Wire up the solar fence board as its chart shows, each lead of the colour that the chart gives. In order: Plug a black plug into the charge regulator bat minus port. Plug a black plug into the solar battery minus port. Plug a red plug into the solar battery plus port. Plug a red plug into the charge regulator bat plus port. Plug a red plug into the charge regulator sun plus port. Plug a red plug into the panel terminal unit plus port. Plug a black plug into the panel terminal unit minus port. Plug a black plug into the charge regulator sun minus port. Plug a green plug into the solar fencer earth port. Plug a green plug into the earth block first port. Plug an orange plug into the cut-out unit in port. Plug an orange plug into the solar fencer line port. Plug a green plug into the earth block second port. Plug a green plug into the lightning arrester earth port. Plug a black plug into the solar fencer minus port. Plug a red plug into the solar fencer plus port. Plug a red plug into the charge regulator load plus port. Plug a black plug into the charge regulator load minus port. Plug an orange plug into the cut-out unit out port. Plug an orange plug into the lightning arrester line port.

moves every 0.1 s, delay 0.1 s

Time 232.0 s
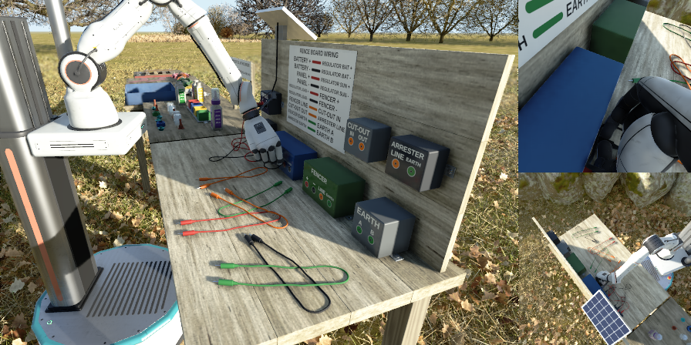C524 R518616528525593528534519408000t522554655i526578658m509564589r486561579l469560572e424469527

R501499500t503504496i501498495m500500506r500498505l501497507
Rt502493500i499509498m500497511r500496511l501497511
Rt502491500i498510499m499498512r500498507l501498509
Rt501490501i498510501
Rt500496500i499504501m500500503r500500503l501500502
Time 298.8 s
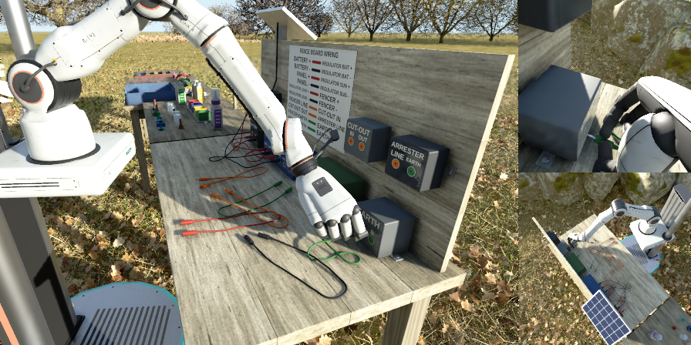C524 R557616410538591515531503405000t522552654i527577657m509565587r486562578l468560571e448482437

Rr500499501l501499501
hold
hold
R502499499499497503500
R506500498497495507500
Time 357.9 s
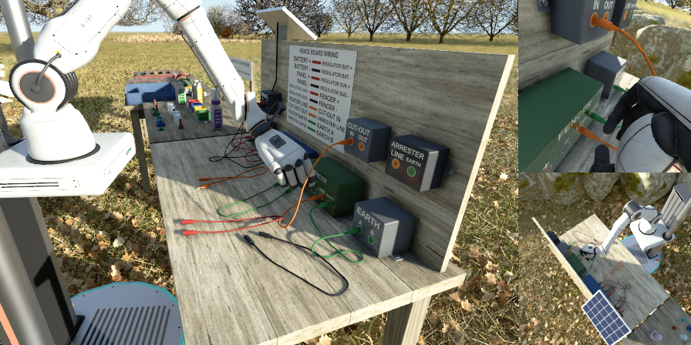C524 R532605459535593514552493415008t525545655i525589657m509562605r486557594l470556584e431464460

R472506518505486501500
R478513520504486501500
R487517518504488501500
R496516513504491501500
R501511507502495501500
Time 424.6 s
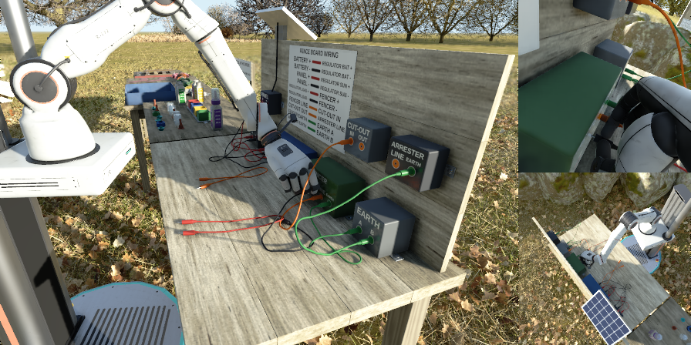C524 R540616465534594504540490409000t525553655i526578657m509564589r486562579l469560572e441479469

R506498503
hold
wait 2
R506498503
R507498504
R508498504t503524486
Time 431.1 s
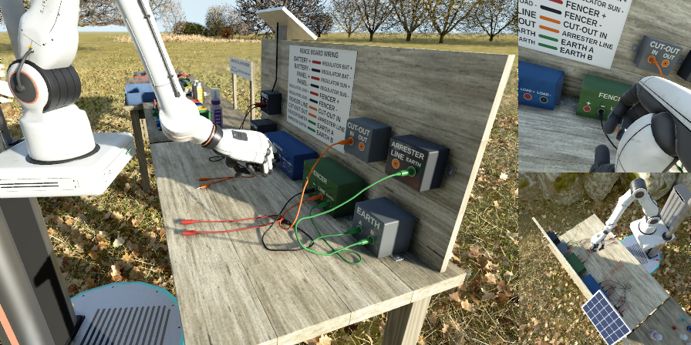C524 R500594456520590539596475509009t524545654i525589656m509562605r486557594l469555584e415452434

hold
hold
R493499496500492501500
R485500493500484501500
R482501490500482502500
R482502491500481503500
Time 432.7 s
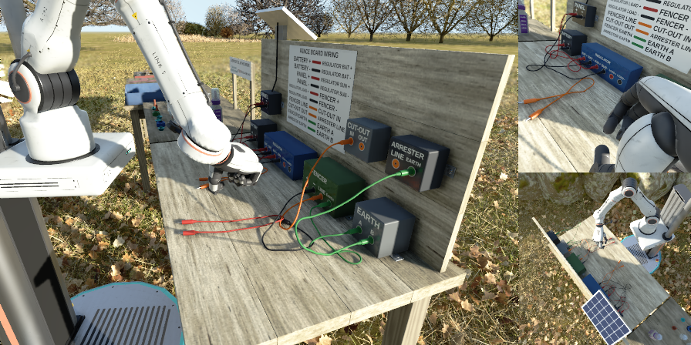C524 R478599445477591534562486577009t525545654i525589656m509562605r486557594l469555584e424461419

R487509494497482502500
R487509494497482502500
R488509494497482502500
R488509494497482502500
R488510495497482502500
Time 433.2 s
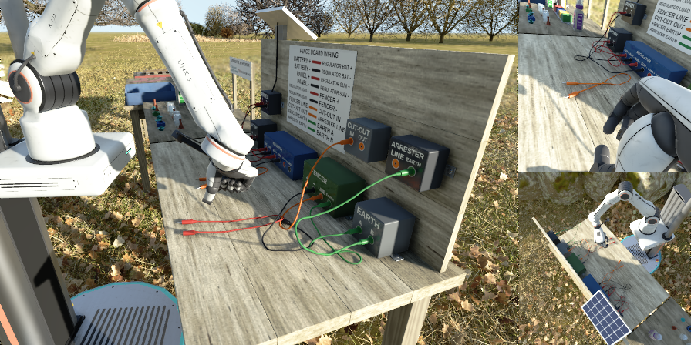C524 R470604441464591520532492594009t525545654i525589656m509562605r486557594l469555584e431467419

R488510495497482502500
R488510496497482501500
R489510496496482500500
R491508497497485500500
R494504498498490501500
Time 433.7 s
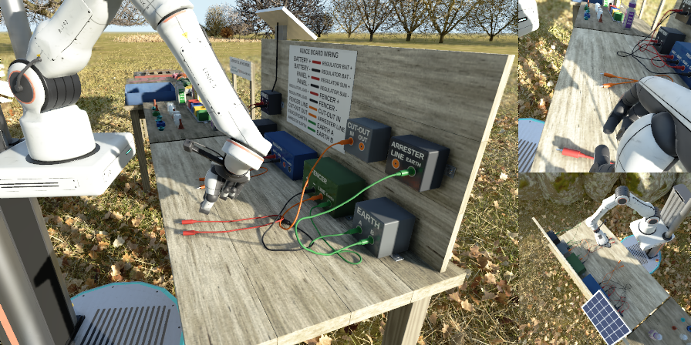C524 R463611437458591501499498600009t525545654i525589656m509562605r486557594l469555584e437472423

R496502499
hold
R499499500500500499500
hold
R499499500500500500500
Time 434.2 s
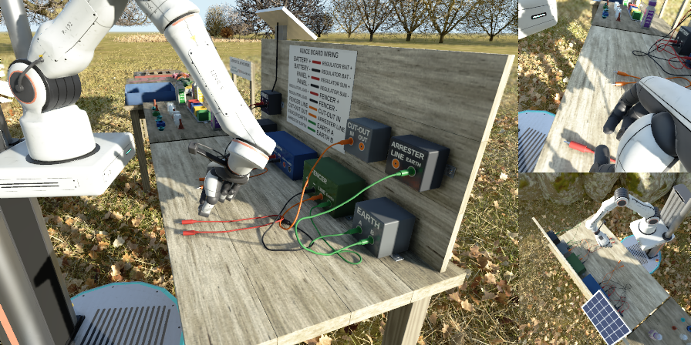C524 R462612436458591496490500599009t525545654i525589656m509562605r486557594l469555584e438473424

hold
R498500500
R490504499500502500500
R481509499500504500500
R477515498500505500500
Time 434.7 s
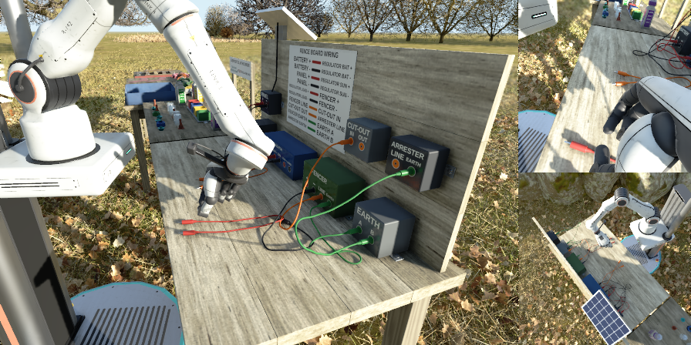C524 R460613436458591496491500600009t525545654i525589656m509562605r486557594l469555584e438473424

R478519498500506499500
R484518499
R491515500
R497510501
R499506501
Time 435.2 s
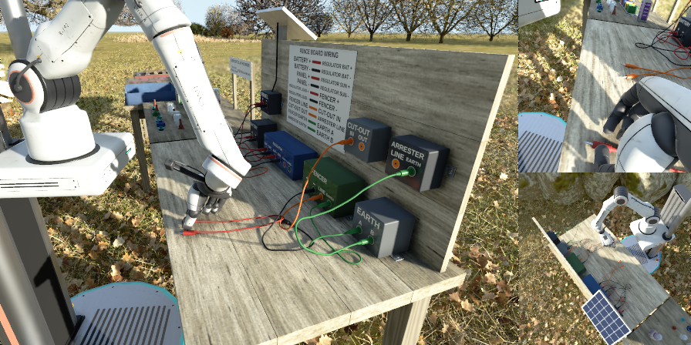C524 R451622436458591499498500600009t525545654i525589656m509562605r486557594l469555584e438475420

R499504503500500500500
R498503504t498499501
R498502503
R499502500t498499501
Ri500501501
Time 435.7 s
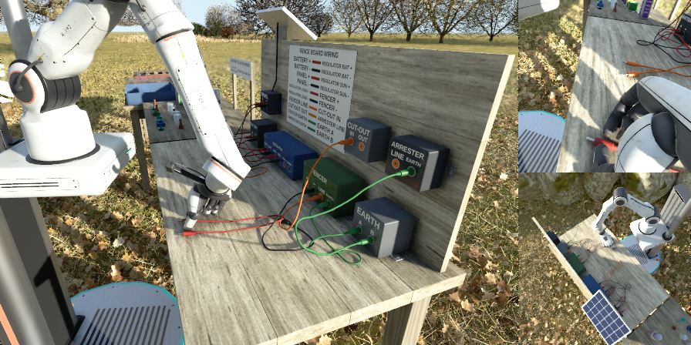C524 R451624437458591499498501600008t525545654i525588656m509562605r486557594l469555584e439475421

R499502500
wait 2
Rt499504501i500496501
hold
Ri500496501
Rt499503500i500496500
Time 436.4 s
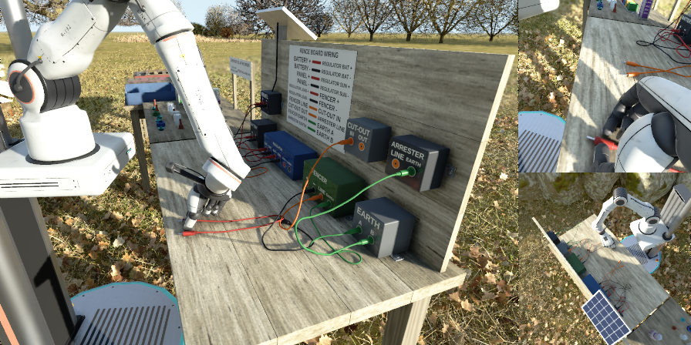C524 R451624437458591499498500600004t525548654i525585656m509562605r486557594l469555584e439476420

Ri500496500
Rt499503500i500496500
Ri500496501
Rt499503501
Rt499499500i500501500
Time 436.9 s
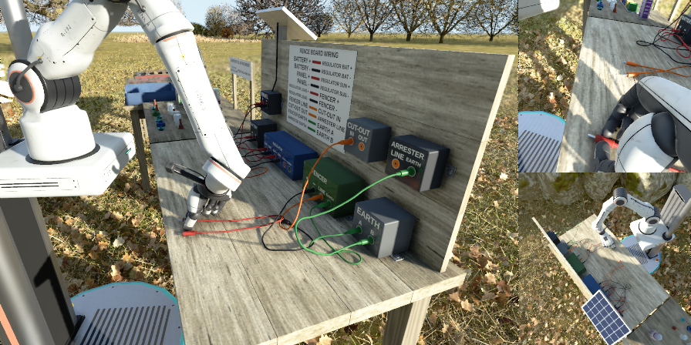C524 R451624437458591499498500600000t526551654i526581656m509562605r486557594l469555584e439476420

Rt499502499i500499499m500500498r500500498l501501499
Rt500504498i501496498m500499495r500500496l501501496
Rr500500496
Rt500505499i501495499m500500495r500500496l501501496
Rm500500495r500500496l501501497
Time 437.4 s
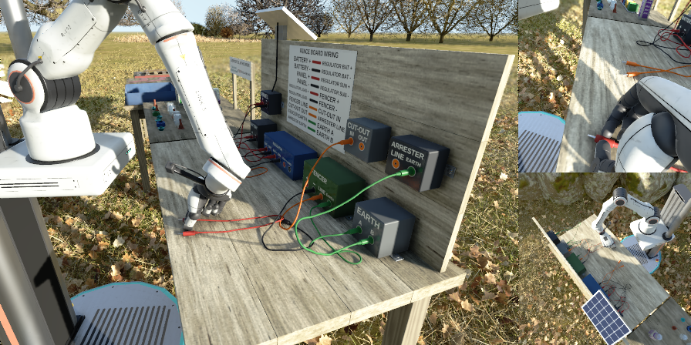C524 R451624437458591499498500600000t526552653i526579656m509561601r486557590l470556581e440476420

Rr500500496l501501497
Ri500495498m500500496r500501496l500501497
Rm500500496r500501496l500501497
R499500500t500511496i501490495m500501496l500501497
R499499500t502519491i504483490r499502498
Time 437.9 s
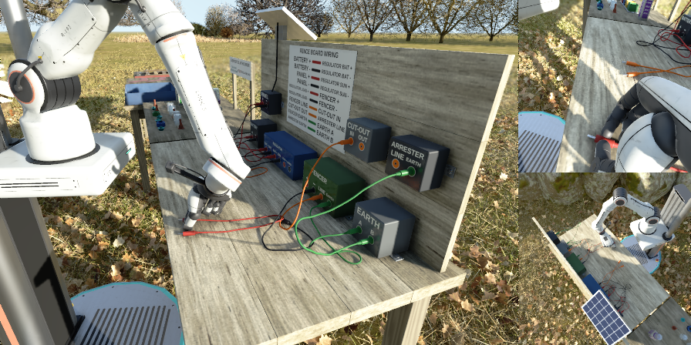C524 R451624437458591499498500600000t526552654i526579656m509562594r486558584l470558576e440476420

R499495500t503524487i505478486m500502498r499502498
R499490500m500501498r499502498l500501499
R499485501500504500500t502520490i504481489m500501497r500501497l500501498
R499480502501511499500t501516492i503484492m500501496r500501496l500501497
R500477505501516498500t501512494i502488494l500501497
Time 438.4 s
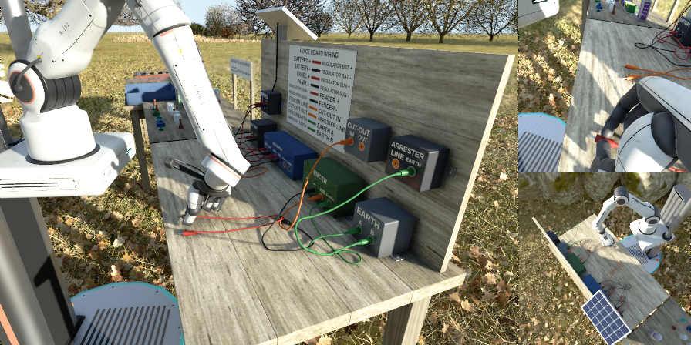C524 R451620437458591500500500600000t525553654i526578656m509563590r486560581l469559573e437473421

R500479509501518498500r499502498l500501499
R501482514502518499500t502515493i503486492m500500501r499501500
R503485516502518499500t502517491i503484490l500499501
R505488517501518498500t503520490i504482489r500500501
R507490518501519498500t503522488i501479487l501499501
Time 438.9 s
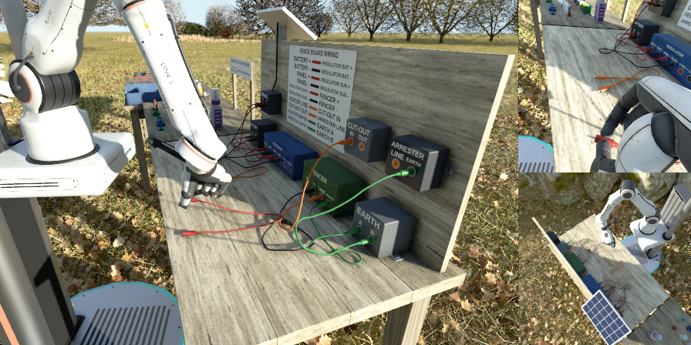C524 R453610444463592515533498595000t525553654i529578657m509564588r485561578l468560571e426462421

R509492518501519498500t504525486i498478486
R511493517501518498500t505524486i503477485
R512494516501518498500
R512495515501518498500t506524486
R513496514501519498500
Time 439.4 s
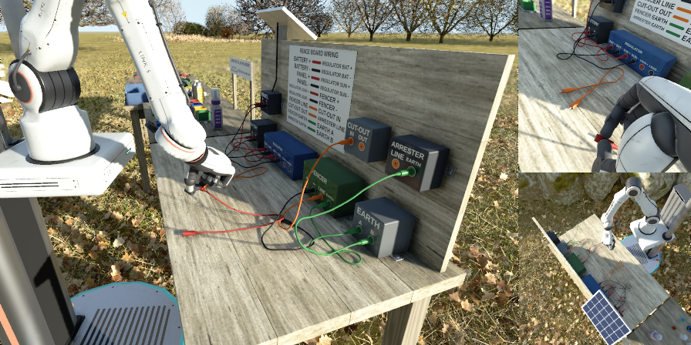C524 R459605454473593527563496577000t524554654i527578657m509564588r486561579l469559572e419456425

R515497514500519498500
R516498513500518499500
R516498511501518499500
R517498510501519498500
R517499510500518498500
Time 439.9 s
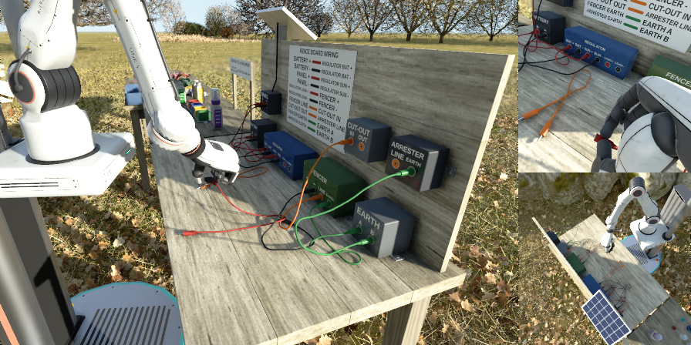C524 R469604461485593535586495551000t524553654i527578657m509564588r486561579l469559572e415452430

R517500509500519498500
R517501507500519498500
R517502507500519499500
R518502507500518499500
R518502506500518498500
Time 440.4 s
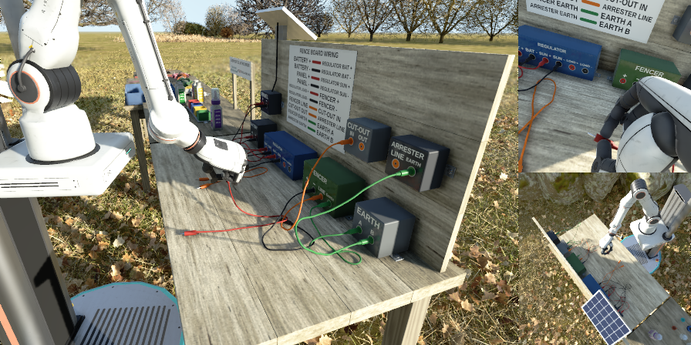C524 R479604466499593538598494517000t524553654i527578657m509564588r486561579l469559572e415451437

R517502505499518498500
R517503505499518499500
R517503505500518499500
R517503504500518498500
R517504504499518499500
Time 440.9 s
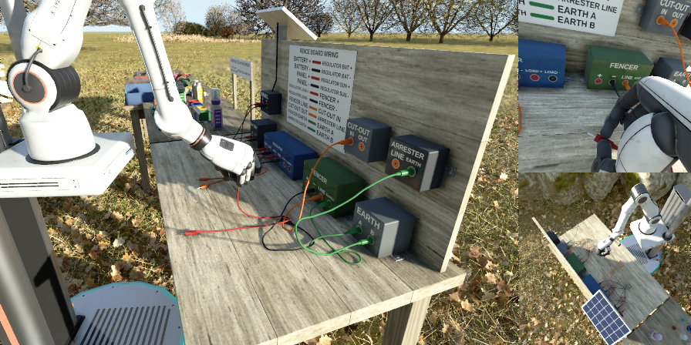C524 R489606468513592536598493483000t524553654i527578657m509564588r486561579l469559572e417452445

R517505504499518499500
R517504504499518499500
R516505503499519499500
R517504503499519498500
R516505503499518498500t506524486
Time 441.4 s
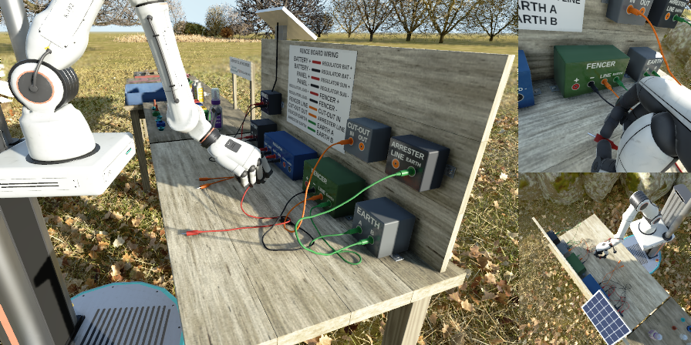C524 R499609469525592529586492450000t524553654i527578657m509564588r486561579l469559572e421456455

R516505503499518499500
R516506503499518499500
R516506503499518499500
R516506503499519499500
R516505503500519499500
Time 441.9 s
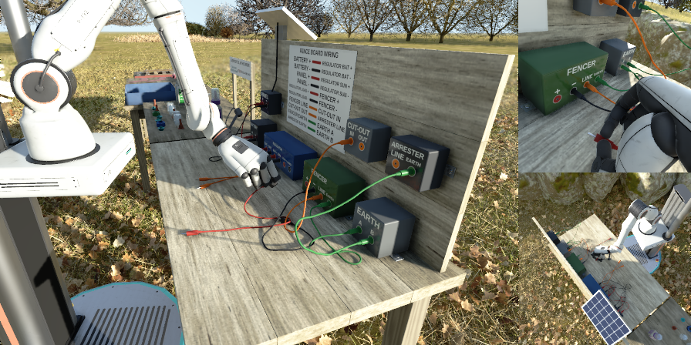C524 R508612470535592519564491424000t524553654i527578657m509564588r486561579l469559572e426462466

R516505502499519499500
R516506501499518499500
R514505502499516499500
R510504501499512499500t507524486
R505502501500507500500
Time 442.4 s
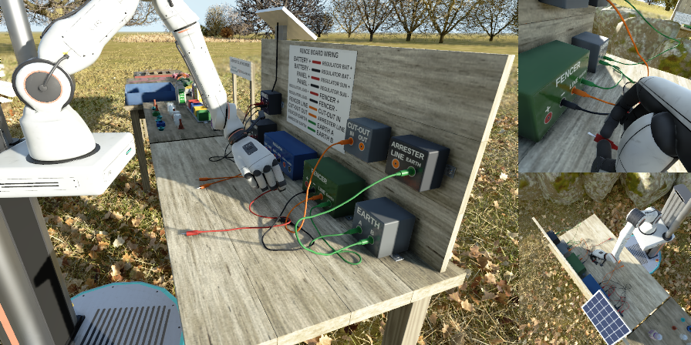C524 R517615470541591505534490407000t524553654i527578657m509564588r486561579l469559572e432470474

R502500499500503500500
Rt507523487i504479486
Rt506519490i503483489m500500499r500501498l500501499
Rt506515493i502487492m500501498l500501498
Rt504511494i502491494l500501499
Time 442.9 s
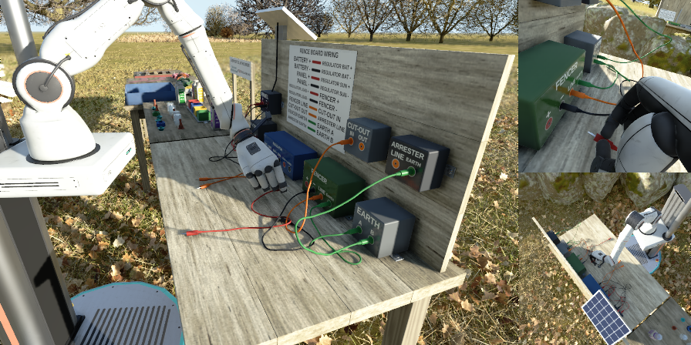C524 R519616470541591502528490405000t526553655i526578657m509564588r486561579l468560572e433473476

Ri502491495m500500501l501500500
Rt503512494r500500501l501499501
hold
hold
R507499502499497503500
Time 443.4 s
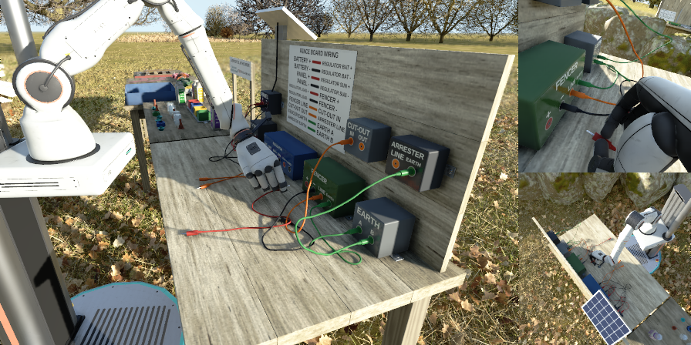C524 R519616470541591502528490405000t529553655i526578656m509565588r486562579l468560571e433473476

R515499504497495507500
R519499505497494509500t501513493i502490494l501500501
R519499505497494508500t501512494i502491495
R518499505498496505500t501513493i502490494
R518499506t501512494
